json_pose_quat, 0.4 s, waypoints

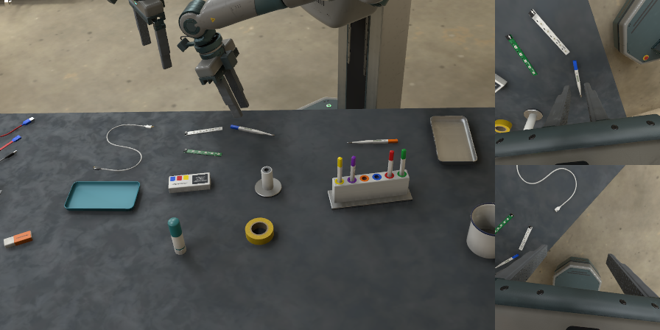R 685 91 163, 0 0 -100, 0 -100 0, 128. L 573 333 76, -20 26 -95, -80 -60 1, 30. Camera 1103 1466 1046, -31 -66 -68, -86 49 -9
{"right": {"position": [0.685, 0.091, 0.163], "rotation": [0.001, 1.000, 0.000, -0.001], "gripper": 0.128}, "left": {"position": [0.573, 0.333, 0.076], "rotation": [0.071, -0.881, 0.444, 0.150], "gripper": 0.030}}

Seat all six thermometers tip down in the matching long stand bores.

{"right": {"position": [0.684, 0.091, 0.163], "rotation": [0.000, 1.000, 0.000, 0.000]}, "left": {"position": [0.576, 0.325, 0.017], "rotation": [0.084, -0.879, 0.436, 0.171]}}
